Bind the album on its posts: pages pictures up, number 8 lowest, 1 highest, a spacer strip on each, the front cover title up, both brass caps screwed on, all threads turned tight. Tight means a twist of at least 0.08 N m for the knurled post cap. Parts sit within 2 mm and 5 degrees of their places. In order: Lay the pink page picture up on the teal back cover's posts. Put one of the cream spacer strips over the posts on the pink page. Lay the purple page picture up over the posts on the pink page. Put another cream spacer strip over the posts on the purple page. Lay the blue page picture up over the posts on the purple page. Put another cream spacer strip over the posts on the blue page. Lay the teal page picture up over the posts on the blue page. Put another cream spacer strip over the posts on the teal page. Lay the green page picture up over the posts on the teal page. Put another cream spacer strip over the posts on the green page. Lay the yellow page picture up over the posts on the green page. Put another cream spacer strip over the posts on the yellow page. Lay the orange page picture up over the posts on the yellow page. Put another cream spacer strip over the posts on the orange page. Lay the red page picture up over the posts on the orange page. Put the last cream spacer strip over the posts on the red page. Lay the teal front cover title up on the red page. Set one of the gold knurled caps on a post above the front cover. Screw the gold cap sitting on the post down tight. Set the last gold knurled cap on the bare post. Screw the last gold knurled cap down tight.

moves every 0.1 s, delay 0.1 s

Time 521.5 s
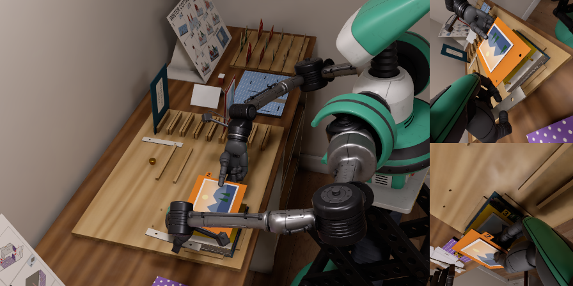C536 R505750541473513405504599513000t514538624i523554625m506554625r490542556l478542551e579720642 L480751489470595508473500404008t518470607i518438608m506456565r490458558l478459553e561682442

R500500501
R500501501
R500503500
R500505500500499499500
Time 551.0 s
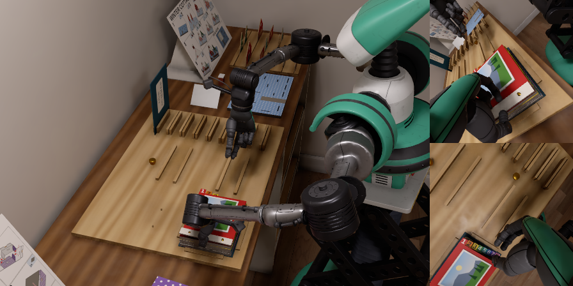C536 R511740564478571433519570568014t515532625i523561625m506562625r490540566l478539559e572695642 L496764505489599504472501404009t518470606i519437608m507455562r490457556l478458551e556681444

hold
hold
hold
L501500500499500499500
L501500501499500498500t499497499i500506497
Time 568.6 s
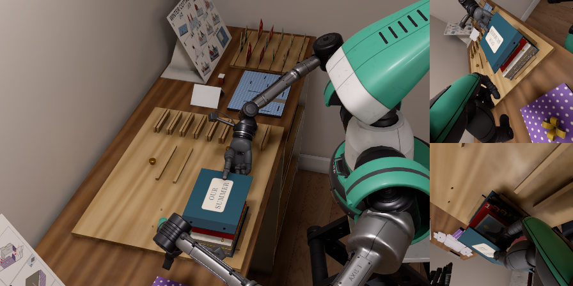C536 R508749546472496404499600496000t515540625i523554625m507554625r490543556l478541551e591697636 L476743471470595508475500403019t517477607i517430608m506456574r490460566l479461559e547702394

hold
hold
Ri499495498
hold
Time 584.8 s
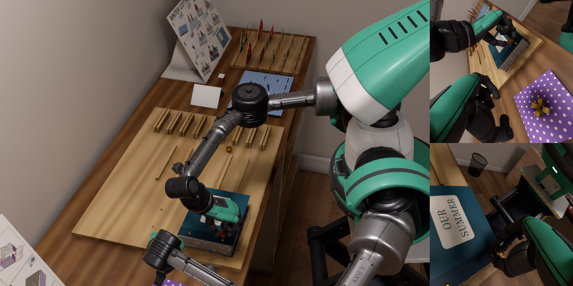C536 R506756503501600501594499533014t515532624i524561626m506560625r490543556l478542551e524697560 L473743459471595508473500404019t517477607i517430608m506456574r490460566l479461559e549702393

hold
R500501499
R500502499
R500503499
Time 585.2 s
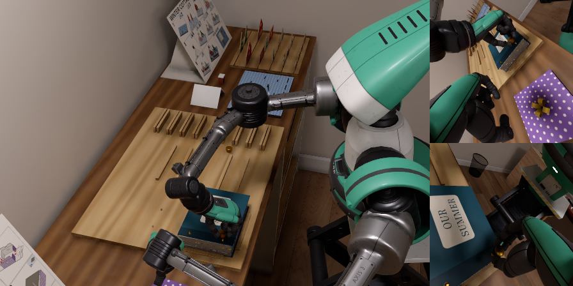C536 R506756502501600501594499533014t515532624i524561626m506560625r490543556l478542551e524697560 L473743459471595508473500404019t517477607i517430608m506456574r490460566l479461559e549702393

R500504500i498491497m501494497
R500505500
R500505500
R500505500
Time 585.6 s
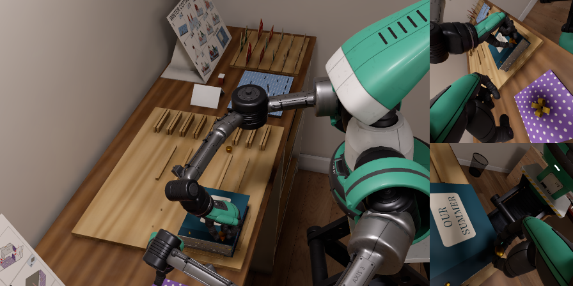C536 R506758502501600501594499533014t514531624i524561626m507560625r490543556l478542551e524698560 L473743459471595508473500404019t517477607i517430608m506456574r490460566l479461559e549702393

R500504500
hold
hold
R500500501500502501500
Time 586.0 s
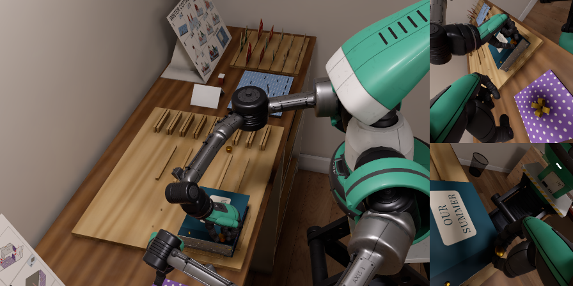C536 R506759502501600501594499533014t514531624i524561625m507561625r490543556l478542551e525699559 L473743459471595508473500404019t517477607i517430608m506456574r490460566l479461559e549702393

R500500500500513501500
R500500500500526500500e500501517
R500500500499539500500
R500500501500547500500
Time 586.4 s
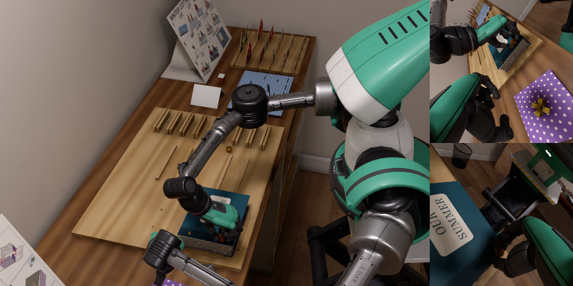C536 R506760502500600501600500509014t514531624i524561625m507561625r490543556l478542551e525699563 L473743459471595508473500404019t517477607i517430608m506456574r490460566l479461559e549702393

R500500501500552500500e506505546
R500500500500553500500t503513496m499494498
R500500500500553501500e513499550
R500500501499553501500
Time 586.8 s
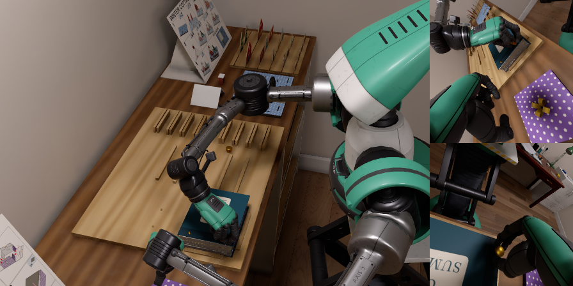C536 R506760502500600502580501440014t514531624i524560625m506560625r490543556l478542551e527701580 L473743459471595508473500404019t517477607i517430608m506456574r490460566l479461559e549701393

R500500501499553501500e517491544
R500501501500552500500
R500501501500548500500t503514497
R500501501499543501500e510480520
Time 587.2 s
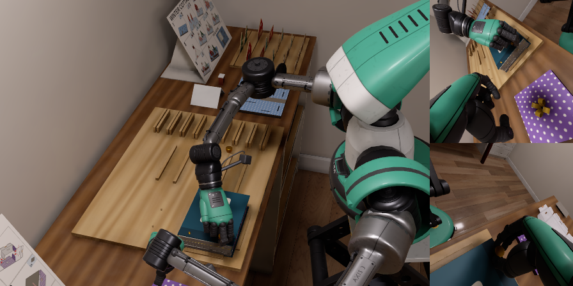C536 R506760502501600502518502402014t514531624i524561625m506560625r490543556l478542551e533698597 L473743459471595508473500404019t517477607i517430608m506456574r490460566l479461559e549701393

R501501501500541501500
R501501501500540500500e504489507
R501501501500539500500
R501502501501541500500
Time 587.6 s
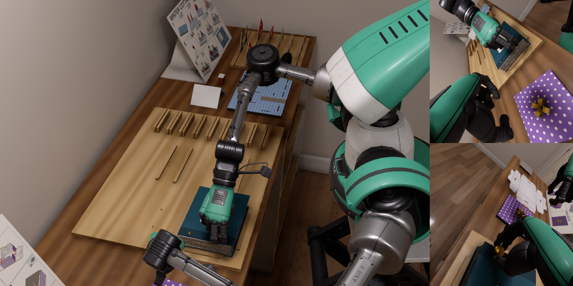C536 R506760502500600501461501408014t514532625i524561625m506561625r490543556l478542551e536690603 L473743459471595508473500404019t517477607i517430608m506456574r490460566l479461559e549701393

R501501501501545500500
R501501500501549500500
R500501501501551501500
R500501501501553501500e483514463
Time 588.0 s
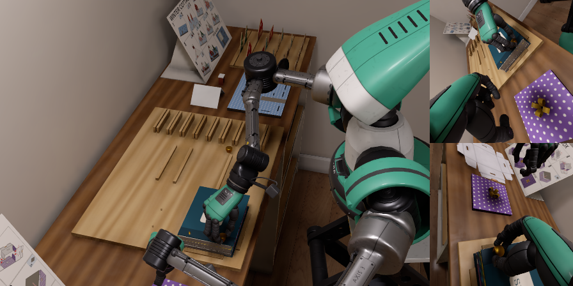C536 R506760502501600500414501450014t514532625i524561625m506561625r490543556l478542551e535695601 L473743459471595508473500404019t517477607i517430608m506456574r490460566l479461559e549701393

R500501501501554501500
R500501501502549501500
R500501501502541500500e490513462
R500501501502528500500
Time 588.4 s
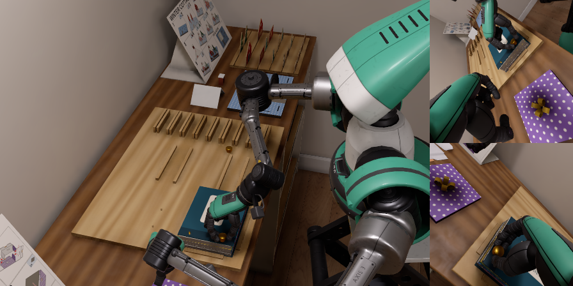C536 R506759502500600500402500518014t515531625i524561625m506560625r490543556l478542551e529701585 L473743459471595508473500404019t517477607i517430608m506456574r490460566l479461559e549701393

R500501501501513500500
hold
hold
hold
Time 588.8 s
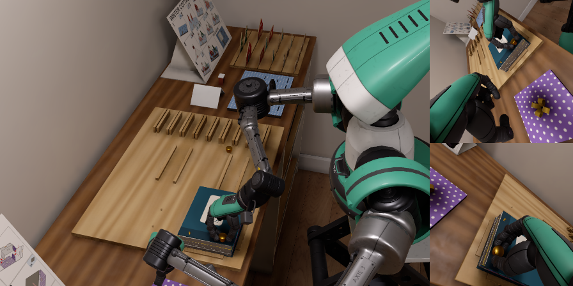C536 R506759502500600500406500535014t515531625i524561625m506560625r490543556l478542551e527703579 L473743459471595508473500404019t517477607i517430608m506456574r490460566l479461559e549701393

Rt501507498i499496499m500498499
Rt499500500i500500501m500499500
Rt500499500i500501500m500501500
Rt500499500i500502500m500502500
Rt500499500i500502499m500503500
Rt500498500i500503500m500503500
Rt500494499i500506500m500506500r500498504l500499503
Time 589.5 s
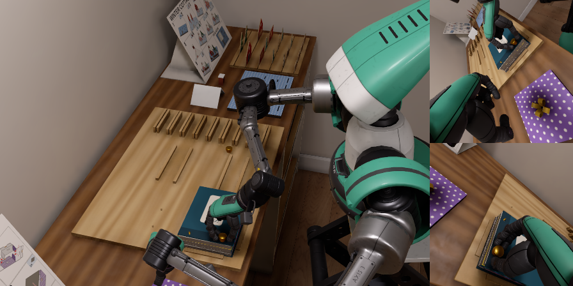C536 R506760503500600501406500535019t515528625i524563626m506562625r490543556l478542551e527704579 L473743459471595508473500404019t517477607i517430608m506456574r490460566l479461559e549701393

Rt500496499r500499503
Rm500504500r500498506l501498505
Rr500499505l501500503
R500499500500494500500t500501500r500500504l500500503
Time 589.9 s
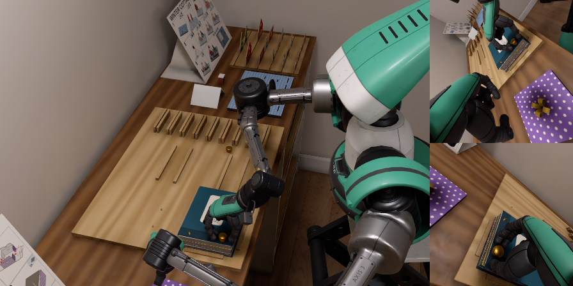C536 R506760503500600501406500535029t515524624i524569626m506568625r490541560l478540554e527704579 L473743459471595508473500404019t517477607i517430608m506456574r490460566l479461559e549701393

R501499500500482500500r500500502l500500503
R501499500500468500500r500500502l500500502
R501500500500456499500e510484538
R501500500500450499500r500500502l501500501
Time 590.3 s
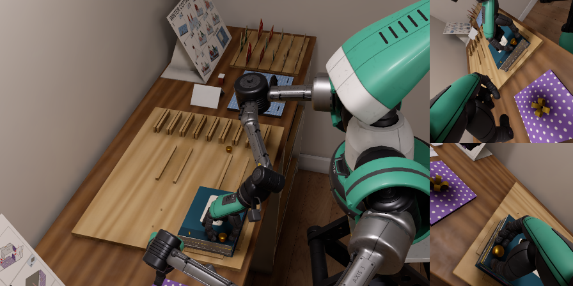C536 R506760502500600501401500512029t515525624i524569626m506569625r490541564l478540558e528702584 L473743459471595508473500404019t517477607i517430608m506456574r490460566l479461559e549701393

R501499501500448499500r500499501e517485542
R501499501499448500500
R501499500499449499500l500499501e513483525
R500499500499451499500e508478515
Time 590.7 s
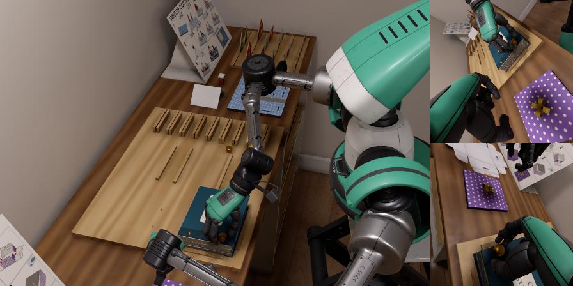C536 R506760503500600503418502443029t515525624i524569626m506569625r490540566l479540559e534695600 L473743459471595508473500404019t517477607i517430608m506456574r490460566l479461559e549701393

R499499500499456499500
R498499500499460499500
R498499500499461499500
R498498499499461500500e497522494
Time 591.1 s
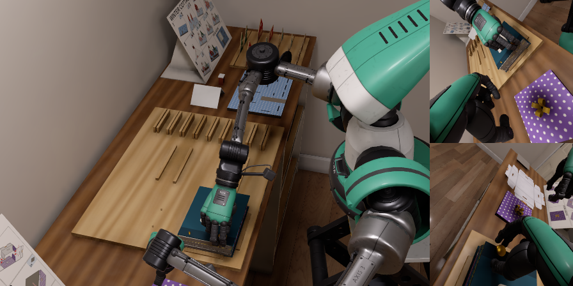C536 R506760503500600503468503405029t515525624i524569626m506569625r490540566l479539560e536689603 L473743459471595508473500404019t517477607i517430608m506456574r490460566l479461559e549701393

R499499500499460500500e495532489
R500501501500455499500
R499501501500450499500
R499499499499448499500
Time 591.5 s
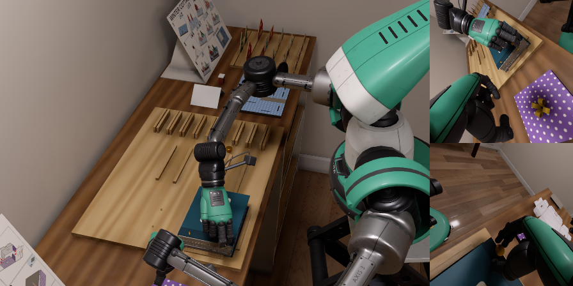C536 R506760503500600503526503403029t515525624i524569626m506569625r490540566l479539560e534699598 L473743459471595508473500404019t517477607i517430608m506456574r490460566l479461559e549702393

R500500499500447499500e483504454
R500500499500447500500
R499499499500447500500t500502500i500496500m500497500
R500500499501447500500t500504500i500494500m500495500e491494450
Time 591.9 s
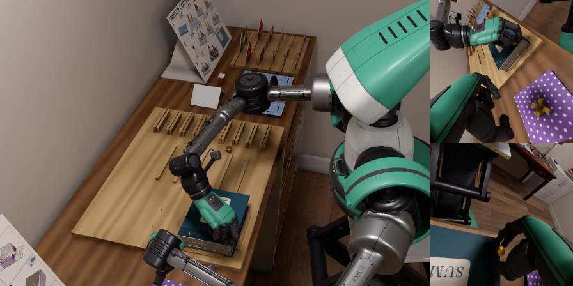C536 R506760503500600501585501447029t515525624i524569626m506569625r490540566l479539560e527702581 L473743459471595508473500404019t517477607i517430608m506456574r490460566l479461559e549701393

R500500500501448500500t500504500i500494500m500495500
R499500500501455500500t500504500i500494500m500495500
R499500500501465500500t500504500i500494500m500495500e499493472
R499500501501480501500t500504500i500498499m500495500
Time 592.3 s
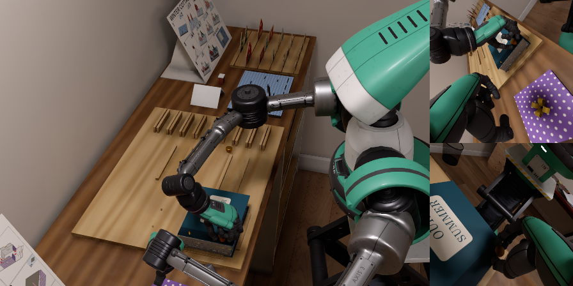C536 R506760502501600501599499515018t515529624i524563626m506563625r490540566l479539560e525701563 L473743459471595508473500404019t517477607i517430608m506456574r490460566l479461559e549701393

Rt500500499i499496499m500499500
R499500501501499501500t500505498i499495498m500498498r500501499l500500499
Rt501510497i499492498m500495497r500500497l501500497
Rt501513497
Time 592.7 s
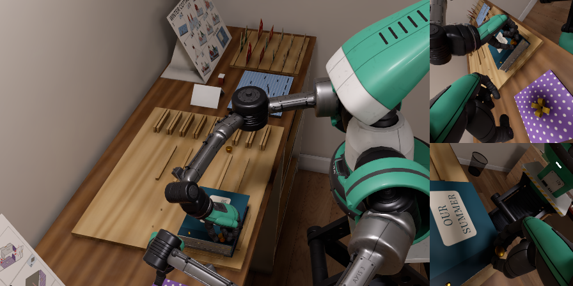C536 R506760502500600502595499532016t515530624i524561626m506561625r490540566l479539560e525699559 L473743459471595508473500404019t517477607i517430608m506456574r490460566l479461559e549702393

R500499500500502500500m500495498r500500497l501501497
R500499501500513500500r500500497l501500497
R500500501500526501500i498493498r500500497l500500498
R500500501500538501500t502511497m500494498r500500497l500500498e501505529
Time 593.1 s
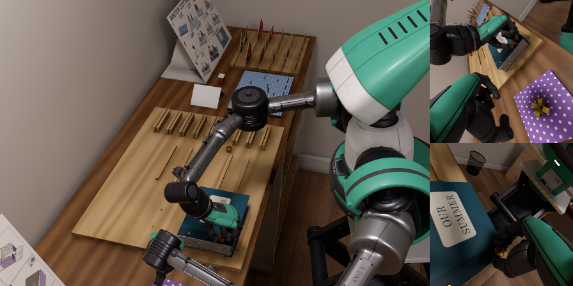C536 R506760502500600502597499526014t514531624i525560626m506561625r490540562l479540556e525699560 L473743459471595508473500404019t517477607i517430608m506456574r490460566l479461559e549702393

R500500501500547501500
R500500501500552501500r500501497l500501498e507504548
R500500501499554501500
R501500501499554501500e513500551
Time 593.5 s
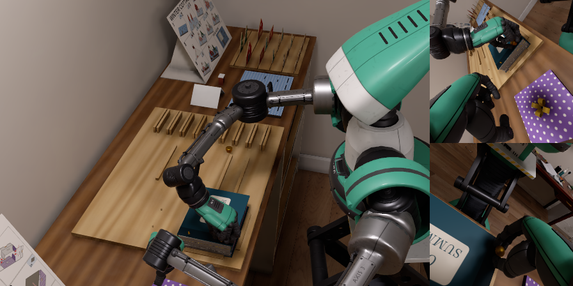C536 R506760502499600503594501465014t514531624i524560626m506561625r491540559l479540553e526701575 L473743459471595508473500404019t517477607i517430608m506456574r490460566l479461559e549701393

R501500501499553501500t503511497r499501499l500501499
R501500501500553501500
R501500501499553500500e517487539
R502499501499549500500r500501499l500501499
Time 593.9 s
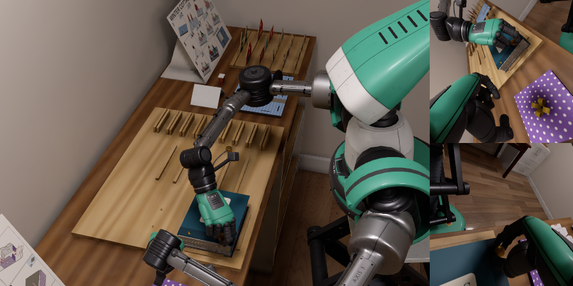C536 R506760502499600503544503410014t514531624i524560626m506561625r490541557l478541552e532701594 L473743459471595508473500404019t517477607i517430608m506456574r490460566l479461559e549701393

R502499501499545501500
R502500500500542501500
R502500500500541501500e505494508
R502500500500541501500
